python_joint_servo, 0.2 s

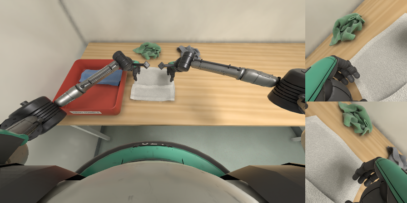R joints 69 40 -87 94 39 -56 60, 552 -113 865, -1 0 -100, 99 13 -1, 44, tips 15 17 125, 21 76 126, 4 76 125, -12 77 121, -28 79 109. L joints 45 31 -55 92 26 -66 42, 560 100 867, 0 0 -100, -99 14 0, 44, tips 15 -17 125, 21 -76 125, 4 -76 126, -13 -77 122, -28 -79 109. Torso joints 316. Base. Head 0 57. Camera 93 0 1354, 49 0 -87, 0 -100 0
right.servo_j([1.200, 0.704, -1.524, 1.636, 0.674, -0.975, 1.051])
right.gripper.move(0.044)
right.move_thumb(0.015, 0.017, 0.125)
right.move_index(0.021, 0.076, 0.126)
right.move_middle(0.004, 0.076, 0.125)
right.move_ring(-0.012, 0.077, 0.121)
right.move_little(-0.028, 0.079, 0.109)
left.servo_j([0.785, 0.541, -0.961, 1.603, 0.456, -1.154, 0.738])
left.gripper.move(0.044)
left.move_thumb(0.015, -0.017, 0.125)
left.move_index(0.021, -0.076, 0.125)
left.move_middle(0.004, -0.076, 0.126)
left.move_ring(-0.013, -0.077, 0.122)
left.move_little(-0.028, -0.079, 0.109)
torso.move(0.316)
base.move(0.000, 0.000, 0.000)
head.move(-0.001, 0.999)

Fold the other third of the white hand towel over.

right.servo_j([1.244, 0.615, -1.535, 1.433, 0.757, -0.896, 0.949])
left.servo_j([0.873, 0.439, -0.957, 1.377, 0.494, -1.085, 0.646])
left.gripper.move(0.045)
left.move_middle(0.004, -0.076, 0.125)
left.move_ring(-0.012, -0.077, 0.122)
left.move_little(-0.027, -0.078, 0.110)
